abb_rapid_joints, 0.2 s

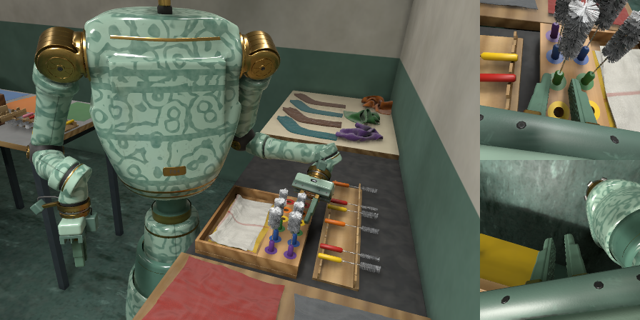R joints -19 20 -13 134 147 123 75, 247 -237 46, 13 -1 -99, -99 9 -13, 15. L joints -23 -3 50 117 111 -116 -47, 236 337 79, 56 -58 -59, -72 -70 0, 26. Torso joints 405. Base. Camera 987 -77 646, -86 26 -43, 27 96 5
T_ROB_R: MoveAbsJ [-19.2,19.8,-12.6,133.8,146.8,122.6,75.2], vmax, fine, tool0;
T_ROB_R: g_MoveTo 14.9;
T_ROB_L: MoveAbsJ [-22.9,-3.5,49.7,117.3,110.9,-115.9,-46.7], vmax, fine, tool0;
T_ROB_L: g_MoveTo 25.8;
Set_torso [405.1];
Set_base [0.0,0.0,0.0];

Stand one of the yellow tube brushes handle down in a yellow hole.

T_ROB_L: MoveAbsJ [-24.7,-1.3,50.7,117.9,114.0,-115.8,-45.6], vmax, fine, tool0;
Set_base [0.0,-0.1,0.0];
